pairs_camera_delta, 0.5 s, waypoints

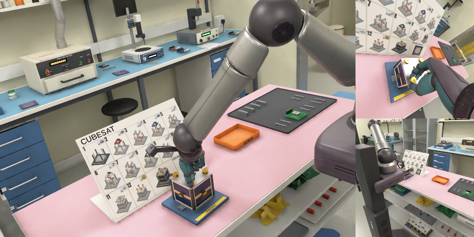R 37 191 1031, 14 90 41, -2 -41 91, 11, tips 17 32 124, 23 57 125, 5 59 124, -10 40 62, -21 40 56. Base. Camera 1585, -14 -90 -41

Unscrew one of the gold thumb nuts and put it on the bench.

position x=+2 y=-2 z=-1 rotation rx=-9.4 ry=-60.6 rz=-27.2 grip=-11 thumb thumb_x=+0 thumb_y=+21 thumb_z=-8 index index_x=-2 index_y=-10 index_z=-4 middle middle_x=+0 middle_y=-9 middle_z=-4 ring ring_x=+0 ring_y=+0 ring_z=-4 little little_x=+0 little_y=+1 little_z=-3 | base forward=-1 left=+0 turn_left=+0.0
